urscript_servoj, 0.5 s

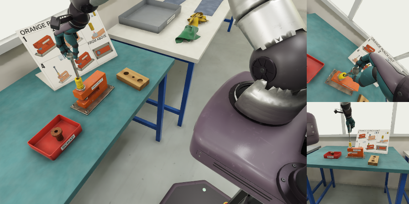R joints 25 58 48 84 102 -28 -134, 688 80 273, 0 0 -100, 98 19 0, 18, tips 16 29 124, 24 65 126, 6 58 124, -10 43 56, -22 42 51. Torso joints 918. Camera 68 396 683, 41 -55 -72, -79 -62 2
servoj([0.4417, 1.0109, 0.8431, 1.4720, 1.7868, -0.4920, -2.3338])
rq_move(208)
set_thumb([0.016, 0.029, 0.124])
set_index([0.024, 0.065, 0.126])
set_middle([0.006, 0.058, 0.124])
set_ring([-0.010, 0.043, 0.056])
set_little([-0.022, 0.042, 0.051])
set_torso([0.918])

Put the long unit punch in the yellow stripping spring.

servoj([0.4418, 1.0288, 0.8273, 1.4613, 1.8042, -0.4586, -2.3465])
rq_move(248)
set_thumb([0.017, 0.046, 0.119])
set_index([0.022, 0.052, 0.122])
set_middle([0.006, 0.054, 0.122])
set_little([-0.021, 0.041, 0.052])
